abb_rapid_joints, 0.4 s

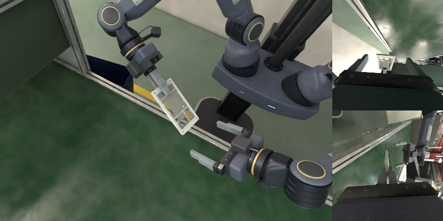R joints 33 29 1 76 41 87 -27, 509 -317 1070, 22 85 -47, 11 46 88, 6. L joints 1 69 50 55 -7 65 -78, 558 -150 1032, -22 -82 -53, 96 -26 0, 110. Torso joints 508. Camera 810 -210 1503, -49 -15 -86, -47 88 12
T_ROB_R: MoveAbsJ [32.8,29.0,1.5,76.0,40.7,86.9,-26.7], vmax, fine, tool0;
T_ROB_R: g_MoveTo 6.3;
T_ROB_L: MoveAbsJ [0.5,69.1,49.6,54.8,-7.2,64.9,-77.8], vmax, fine, tool0;
T_ROB_L: g_MoveTo 109.9;
Set_torso [508.3];

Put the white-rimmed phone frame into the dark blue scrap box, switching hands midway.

T_ROB_R: MoveAbsJ [39.7,24.1,0.0,82.8,31.3,93.3,-45.9], vmax, fine, tool0;
T_ROB_R: g_MoveTo 0.6;
T_ROB_L: MoveAbsJ [8.4,55.2,50.8,83.0,-8.6,52.8,-72.1], vmax, fine, tool0;
